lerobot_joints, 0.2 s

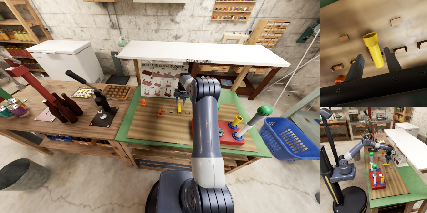R joints -7 60 49 1 76 7, 646 70 82, -8 0 -100, -1 -100 0, 44. Torso joints 518. Base. Camera 21 163 703, 68 8 -73, 11 -99 0
{"j1.pos": -6.6, "j2.pos": 59.6, "j3.pos": 49.4, "j4.pos": 0.6, "j5.pos": 75.5, "j6.pos": 6.8, "grip.pos": 40, "t1.pos": 517.8, "forward.pos": 0.0, "left.pos": 0.0, "turn_left.pos": 0.0}

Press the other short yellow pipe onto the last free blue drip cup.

{"j1.pos": -6.4, "j2.pos": 59.6, "j3.pos": 49.4, "j4.pos": 0.6, "j5.pos": 75.5, "j6.pos": 6.7, "grip.pos": 40, "t1.pos": 517.8, "forward.pos": 0.1, "left.pos": -0.1, "turn_left.pos": 0.0}
